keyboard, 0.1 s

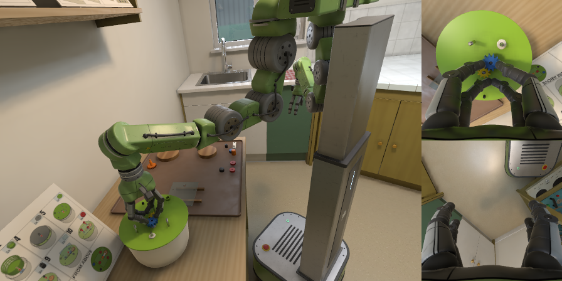R 472 561 1284, 0 100 0, -71 0 -70, 126, tips 18 -74 147, 18 74 147, -18 74 147, -18 -74 147. L -247 492 469, 0 100 0, -77 0 -64, 17, tips 18 13 146, 18 -19 147, -18 -6 146, -18 6 146. Base. Camera 647, -6 49 87, 99 12 0

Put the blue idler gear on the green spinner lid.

L> f1 s1 x15
